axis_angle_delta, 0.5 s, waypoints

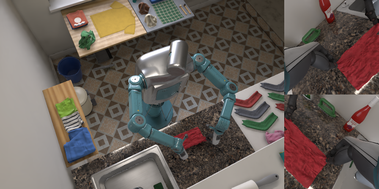R 569 -113 1007, -33 13 -94, 94 17 -31, 0, tips 15 36 125, 21 47 125, 8 48 125. L 568 108 1007, -33 -13 -94, -94 17 30, 0, tips 16 -36 125, 21 -49 125, 6 -47 125. Base. Camera 661 -498 2539, -36 18 -92, 40 92 3

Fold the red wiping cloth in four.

right position: 0.1 0.1 -3.3; rotation: -0.09 -1.00 0.04 0.2; gripper: 0.0; thumb: 0.3 2.9 -1.3; index: -0.2 -1.6 -0.8; middle: -0.3 -0.8 -0.5
left position: 0.1 0.0 -3.3; rotation: 0.13 -0.96 0.25 0.2; thumb: 0.2 -2.8 -1.2; index: -0.2 1.8 -0.9; middle: -0.1 0.8 -0.5
base: 0.0 0.0 0.0
